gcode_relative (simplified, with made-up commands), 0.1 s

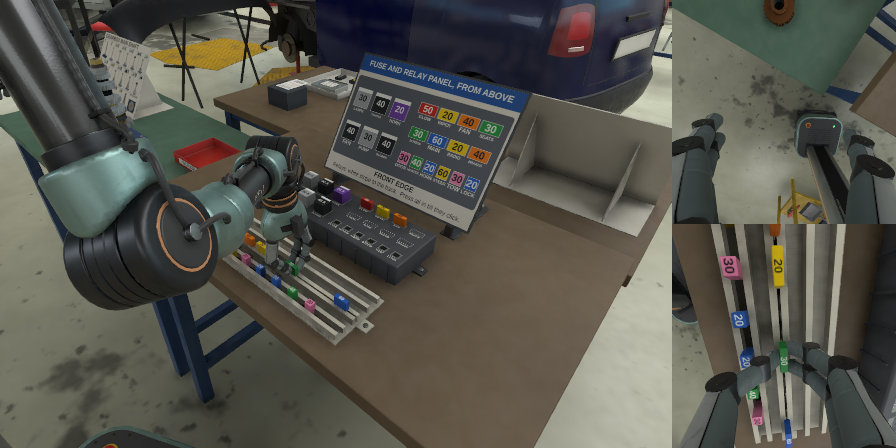R 336 -372 900, 9 -4 -99, 89 -44 10, 3, tips 0 -11 145, 12 9 146, -12 9 146. L 514 360 1084, 0 0 -100, 0 -100 0, 126, tips 0 75 145, 12 -74 147, -12 -74 147. Base. Camera -226 -625 1442, 78 23 -59, 29 -96 1

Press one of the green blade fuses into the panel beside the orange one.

T1 G91 G1 X0.9 Y-0.2 Z5.1 A0.0 B0.0 C0.0 S0.0
T1 M100 (index) 0.0 -1.3 0.5
T1 M100 (middle) 0.0 -1.3 0.5
